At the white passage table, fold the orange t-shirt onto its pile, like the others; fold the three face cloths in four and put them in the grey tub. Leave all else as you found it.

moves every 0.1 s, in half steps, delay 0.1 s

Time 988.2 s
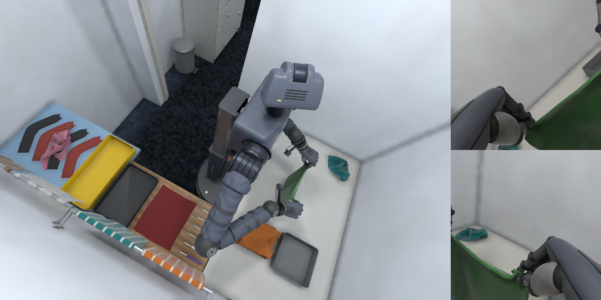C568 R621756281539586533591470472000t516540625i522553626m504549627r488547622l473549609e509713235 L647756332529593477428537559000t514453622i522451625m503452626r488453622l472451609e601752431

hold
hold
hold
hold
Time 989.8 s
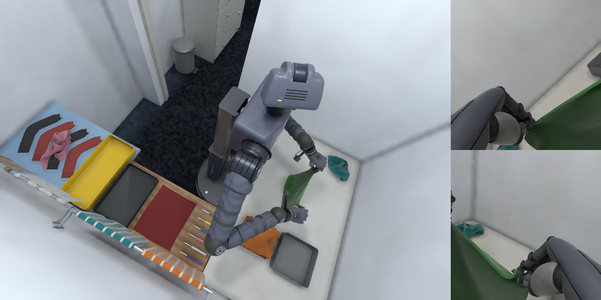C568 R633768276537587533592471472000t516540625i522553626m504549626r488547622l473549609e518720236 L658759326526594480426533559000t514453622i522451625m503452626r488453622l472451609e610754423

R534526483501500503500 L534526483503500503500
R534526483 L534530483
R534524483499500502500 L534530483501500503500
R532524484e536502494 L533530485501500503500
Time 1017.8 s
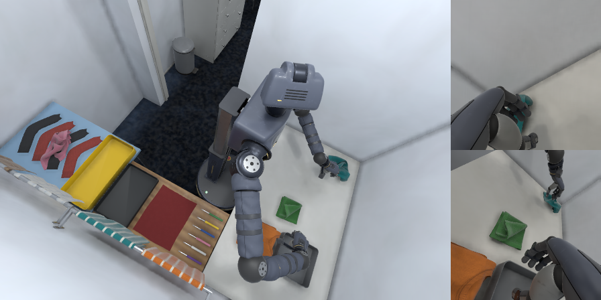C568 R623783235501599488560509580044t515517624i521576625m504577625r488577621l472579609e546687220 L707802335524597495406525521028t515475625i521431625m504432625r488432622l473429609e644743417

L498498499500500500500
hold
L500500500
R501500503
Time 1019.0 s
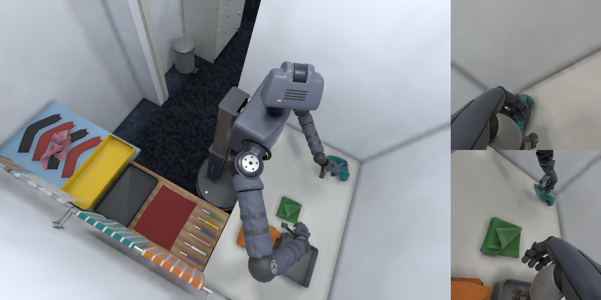C568 R628786249495599489574511566044t515517624i521576625m504577625r488577621l472579609e554685220 L708802335525597495405526520028t515475625i521431625m504432625r488432622l473429609e644743417

R522518555502528505500e531520509
R519522552502530505500e524534511
R519524547502530505500e521538512
R516524542503530503500e517542513
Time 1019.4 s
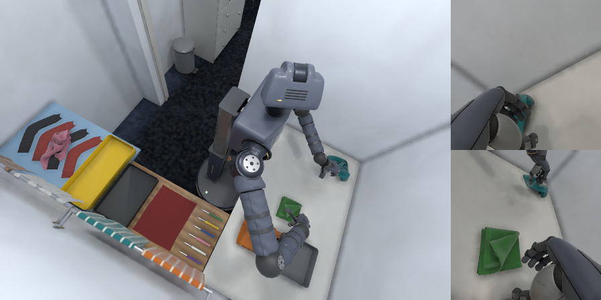C568 R633790261490599493586512549044t515517624i521576625m504577625r488577621l472579609e562689223 L708802336525597495405526520028t515475625i521431625m504432625r488432622l473429609e644743417

R513528539501528496500e496556511
R511530538502526488500
R510536536504526482500
R507542533504524482500
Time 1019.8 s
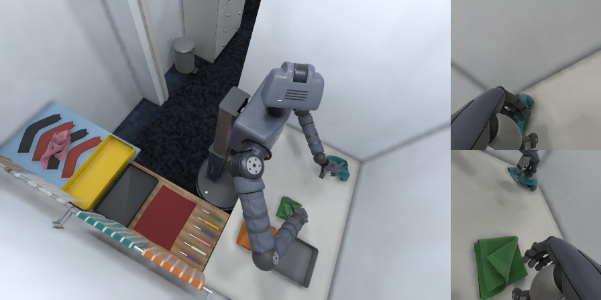C568 R636797271493600497595508531044t515517624i521576625m504577625r488577621l472579609e562701225 L708802336525597495405526520028t515475625i521431625m504432625r488432622l473429609e644743417

R506546530502524482500
R505548527503524480500
R503546520504522482500
R501542515503518486500
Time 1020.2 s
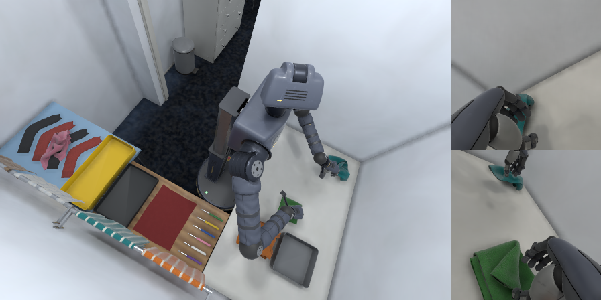C568 R638807277506600501599494513044t515517624i521576625m504577625r488577621l472579609e553720232 L708802336525597495405526520028t515475625i521431625m504432625r488432622l473429609e644743417

R498532510500514487500
R499524504501510492500
R499512502
hold
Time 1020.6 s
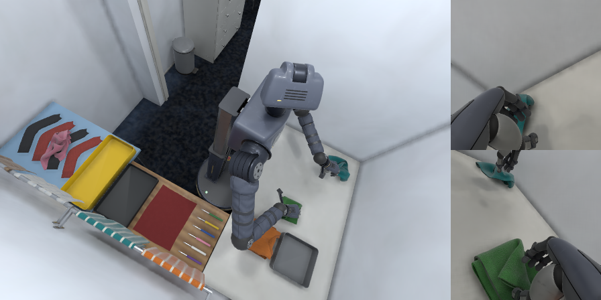C568 R638813279513599501599487503044t515517624i521576625m504577625r488577621l472579609e547731240 L708802336525597495405526520028t515475625i521431625m504432625r488432622l473429609e644743417

hold
R500504500
R499508502
R499514504
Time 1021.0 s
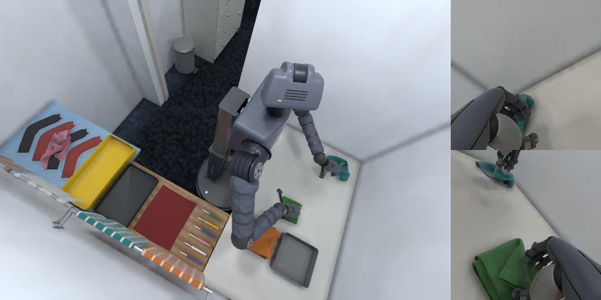C568 R638814279513599501599487503044t515517624i521576625m504577625r488577621l472579609e547731240 L708802336525597495405526520028t515475625i521431625m504432625r488432622l473429609e644743417

R497518503499500497500
R497520503
R499520504
R499516504
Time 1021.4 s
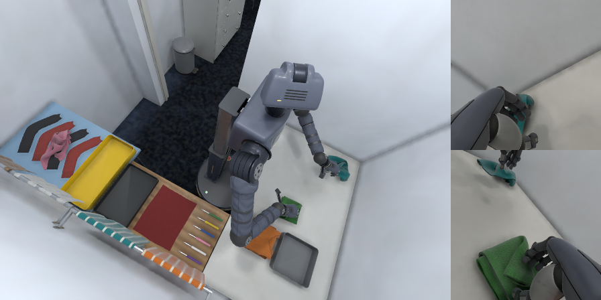C568 R638818280515599501599485503044t515517624i521576625m504577625r488577621l472579609e546734242 L708802336525597495405526520028t515475625i521431625m504432625r488432622l473429609e644743417

R500510500
R500506500
hold
hold
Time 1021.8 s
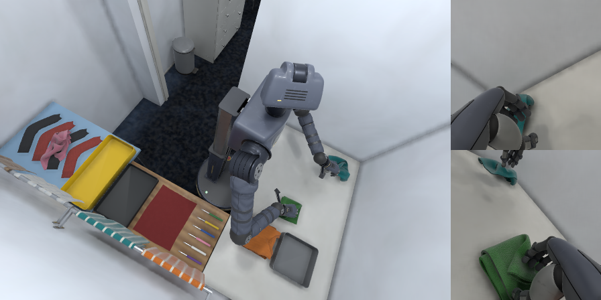C568 R638820280515599501599485504044t515517624i521577625m504577625r488577621l472579609e546735244 L708802336525597495405526520028t515475625i521431625m504432625r488432622l473429609e644743417

hold
R502500501501500498500t500505500i500495500m500495500r500496500l500496500
hold
R504500501499500497500i500495500m500495500r500496500l500496500
R504500500500500496500t500504500i500494500m500495500r500496500l500496500
R504502500501500496500t500504500i500494500m500495500r500496500l500496500
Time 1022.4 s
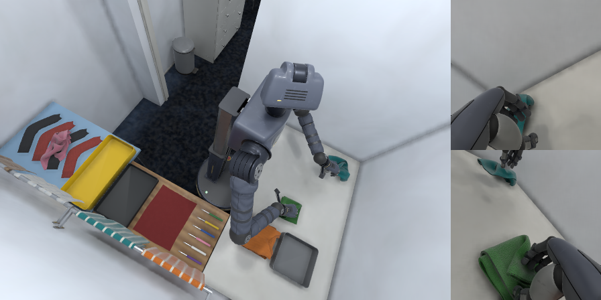C568 R638820280516599500599484503036t515521624i521572626m504572625r488573621l472575609e546736245 L708802336525597495405526520028t515475625i521431625m504432625r488432622l473429609e644743417

R504502500500500496500t500504500i500494500m500495500r500496500l500495500
R504500501500500494500t500505500i500494500m500495500r500496500l500495500
R504500501500500494500t500505500i500493500m500494500r500496500l500495500
R504500500500500494500t500505500i500493500m500494500r500496500l500494500
